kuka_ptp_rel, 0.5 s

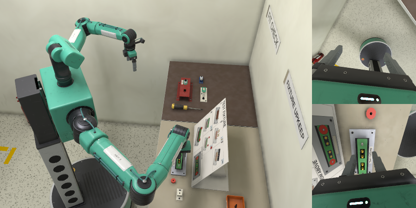R joints 80 72 -90 114 -96 83 -28, 496 -392 80, -1 0 -100, -94 33 1, 42. L joints 96 62 -85 120 98 -98 59, 484 291 229, 0 0 -100, 0 -100 0, 110. Torso joints 623. Base. Camera 41 -1209 1437, 26 65 -71, 92 -39 -2

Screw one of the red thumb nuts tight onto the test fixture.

R: PTP_REL {A1 -2.92, A2 10.90, A3 0.51, A4 3.30, A5 -0.27, A6 -2.51, A7 -54.15}
L: PTP_REL {A1 -0.01, A2 -0.05, A3 -0.01, A4 -0.12, A5 0.00, A6 -0.01, A7 -0.07}
